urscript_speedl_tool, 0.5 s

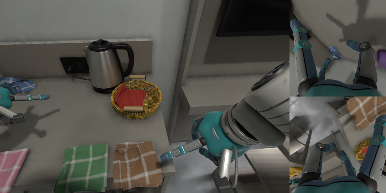R 128 296 170, -14 94 32, -34 -34 88, 18, tips 0 -15 123, 96 0 109, 0 16 123, -96 0 109. L -410 305 310, -23 74 63, 25 67 -70, 62, tips 0 38 124, 93 0 111, 0 -38 123, -93 0 112. Base. Head 13 41. Camera 533, 0 66 75, 100 0 0

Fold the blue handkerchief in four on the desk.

speedl(in_tool([0.020, 0.019, 0.008, -0.01, 0.03, -0.08]), a=5) # right
rq_move(218) # right
set_thumb([0.000, 0.000, 0.000]) # right
set_index([0.000, 0.000, 0.000]) # right
set_middle([0.000, 0.000, 0.000]) # right
set_ring([0.000, 0.000, 0.000]) # right
speedl(in_tool([-0.051, 0.018, -0.018, -0.01, -0.05, -0.06]), a=5) # left
rq_move(130) # left
set_thumb([0.000, 0.000, 0.000]) # left
set_index([0.000, 0.000, 0.000]) # left
set_middle([0.000, 0.000, 0.000]) # left
set_ring([0.000, 0.000, 0.000]) # left
set_base([0.002, 0.003, -0.055])
set_head([0.00, 0.00])
